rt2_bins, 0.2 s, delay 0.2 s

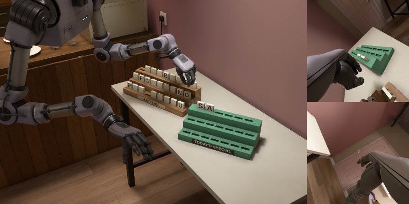R 421 -326 213, 38 -48 -79, 86 -13 49, 96, tips 15 -12 123, 26 105 124, 5 106 125, -16 106 122, -40 102 103. L 462 281 191, 21 8 -97, -80 58 -13, 16, tips 15 -31 125, 22 -63 126, 5 -62 125, -11 -41 65, -27 -38 59. Base. Camera 755 -1142 965, -27 81 -52, 96 29 -4

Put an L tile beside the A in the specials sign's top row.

0 128 128 128 128 128 128 0 128 128 128 128 128 128 128 128 128 128 128 128 128 128 128 101 148 128 134 134 199 212 128 128 128 128 128 128 128 128 128 128 128 128 128 128 128 128 128 128
